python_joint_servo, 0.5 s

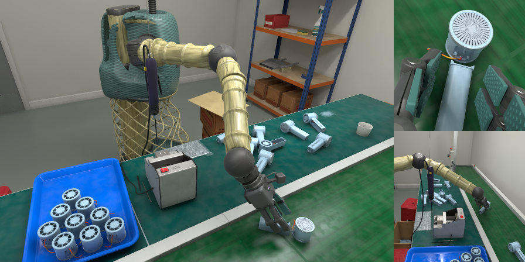R joints 100 20 -63 62 -70 62 87, 836 -868 45, 64 -3 -77, -4 -100 1, 52. Torso joints 528. Camera 721 -1447 672, -22 82 -52, 96 28 2
arm.servo_j([1.740, 0.351, -1.094, 1.089, -1.219, 1.090, 1.526])
arm.gripper.move(0.052)
torso.move(0.528)

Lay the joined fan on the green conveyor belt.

arm.servo_j([1.760, 0.340, -1.067, 1.098, -1.110, 1.049, 1.489])
arm.gripper.move(0.072)
torso.move(0.527)
